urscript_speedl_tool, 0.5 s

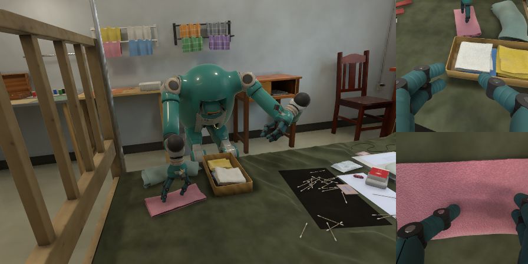R -118 562 841, -2 100 -1, -90 -2 -43, 68, tips 0 -11 145, 12 74 146, -12 74 146. L 292 365 960, -75 61 -27, -28 8 96, 42, tips 0 30 146, 12 -29 147, -12 -29 147. Base. Camera 597, -2 32 95, 100 6 0

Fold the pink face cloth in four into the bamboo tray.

speedl(in_tool([0.002, 0.001, 0.025, 0.00, 0.00, 0.00]), a=5) # right
rq_move(118) # right
set_thumb([0.000, 0.000, 0.000]) # right
set_index([0.000, 0.000, 0.000]) # right
set_middle([0.000, 0.000, 0.000]) # right
speedl(in_tool([0.000, 0.000, 0.000, 0.00, 0.00, 0.00]), a=5) # left
rq_move(171) # left
set_thumb([0.000, 0.000, 0.000]) # left
set_index([0.000, 0.000, 0.000]) # left
set_middle([0.000, 0.000, 0.000]) # left
set_base([0.000, 0.000, 0.000])
